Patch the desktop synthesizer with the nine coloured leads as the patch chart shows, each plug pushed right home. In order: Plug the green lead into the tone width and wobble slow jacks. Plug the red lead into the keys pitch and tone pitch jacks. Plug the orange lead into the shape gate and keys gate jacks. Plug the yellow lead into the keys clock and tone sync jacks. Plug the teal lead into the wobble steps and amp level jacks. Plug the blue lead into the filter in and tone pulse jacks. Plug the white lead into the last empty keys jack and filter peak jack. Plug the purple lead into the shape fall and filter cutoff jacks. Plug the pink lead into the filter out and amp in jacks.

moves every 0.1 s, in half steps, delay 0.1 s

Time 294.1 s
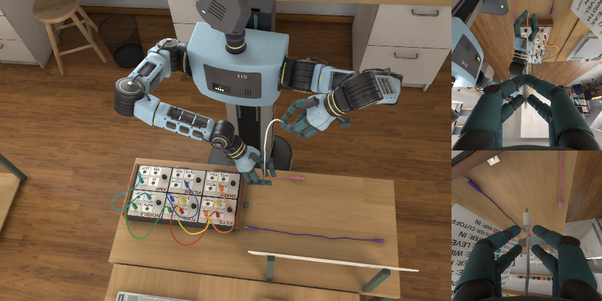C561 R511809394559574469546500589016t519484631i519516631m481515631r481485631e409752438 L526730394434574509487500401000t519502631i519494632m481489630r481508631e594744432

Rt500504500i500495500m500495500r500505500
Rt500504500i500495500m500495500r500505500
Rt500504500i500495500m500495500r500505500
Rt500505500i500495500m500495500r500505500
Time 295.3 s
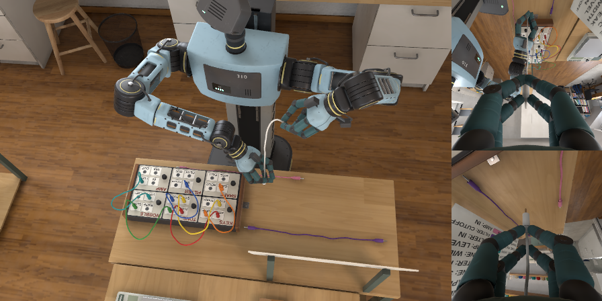C561 R511809394559574469546500589001t519491631i519508631m481506631r481494631e408752438 L526730393434574509487500401000t519502631i519493632m481489630r481508631e594744432

R412476498500498500500 L504518487
R392460497 L501532482
R382438496501496501500 L498552479
R384422494501494501500e418508555 L493570480
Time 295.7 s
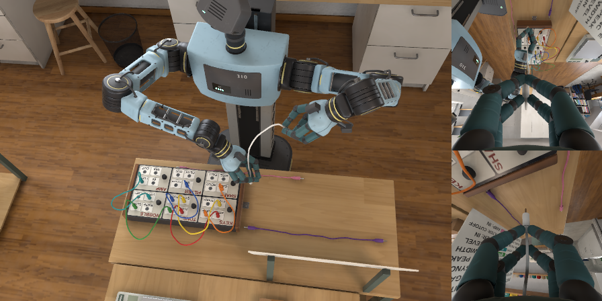C561 R498805393560574469546501589001t519491631i519508631m481506631r481494631e399753443 L527734391434574509487500401000t519503631i519492632m481489630r481508631e594745431

R391404495503492503500e432502554 L489586482
R401392493501492501500e447496549 L482596484
R409382493501492501500e464492540 L474604487
R415376493501492501500e477486531 L465608487
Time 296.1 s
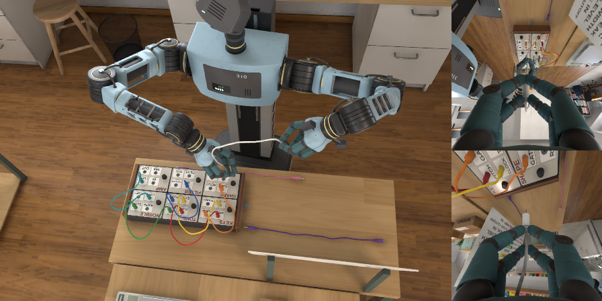C561 R479788391560575472542500591001t519491631i519508631m481506631r481494631e385753454 L524750387434574509487500401000t519503631i519492632m481489630r481508631e599753432

R422370491501490501500e491478522 L456614489
R429366492503490503500e505474510 L447616490
R436364490501490501500e514466505 L436618490
R443364489501492501500 L426618492
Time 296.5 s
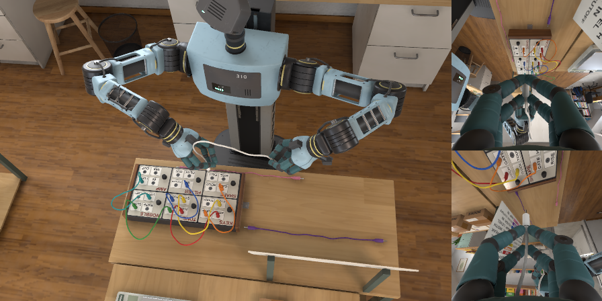C561 R466766390561576476538500593001t519491631i519508631m481506631r481494631e384749457 L516769385434574509486500401000t519503631i519492632m481489630r481508631e600759431

R448366488501492501500 L415616493
R456372489501492501500 L406612496
R463382488501492501500e554456482 L395604496e458496454
R467392486501494501500e561454480 L388594498
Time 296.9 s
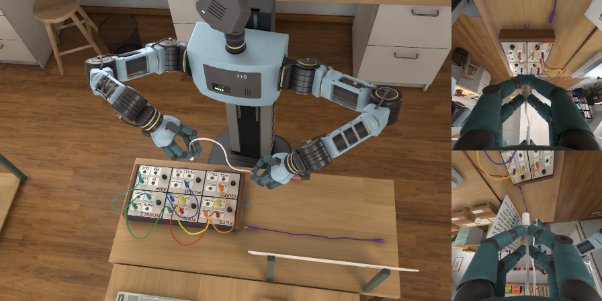C561 R458746387561576479533499594001t519491631i519508631m481506631r481494631e390742455 L501788383434574509486500401000t519503631i519492632m481489630r481508631e596760426

R472406486501494501500e567456480 L380582499
R475418486e568462478 L374570499
R481438485500496500500e564470480 L371554499
R484454485 L375538500
